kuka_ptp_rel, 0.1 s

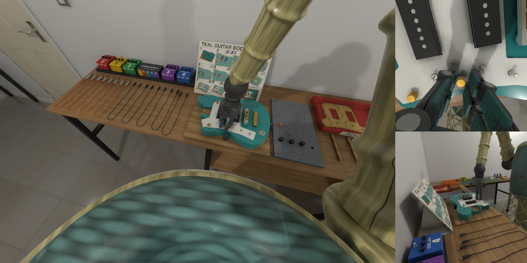R joints 146 -6 15 126 -9 -20 61, 567 -80 80, -1 0 -100, -59 -81 0, 19. Torso joints 648. Base. Head 7 55. Camera 122 8 636, 57 7 -82, 12 -99 0

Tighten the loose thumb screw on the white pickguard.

PTP_REL {A1 -0.68, A2 2.24, A3 1.29, A4 -0.01, A5 -6.80, A6 -0.80, A7 -6.60}
